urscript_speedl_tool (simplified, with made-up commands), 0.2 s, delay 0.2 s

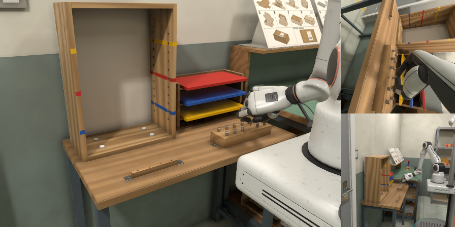R 310 405 1021, -9 70 71, -99 -10 -3, 0, tips 24 53 155, 26 80 157, 9 62 100, -14 58 89, -31 56 80. Base. Camera 480, 0 35 94, 100 0 0

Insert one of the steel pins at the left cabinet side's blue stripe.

speedl(in_tool([0.015, -0.009, 0.016, 0.00, 0.00, 0.00]), a=5)
rq_move(254)
set_thumb([0.000, 0.000, 0.000])
set_index([0.000, 0.000, 0.000])
set_middle([0.000, 0.000, 0.000])
set_ring([0.000, 0.000, 0.000])
set_little([0.000, 0.000, 0.000])
set_base([0.000, 0.000, 0.00])
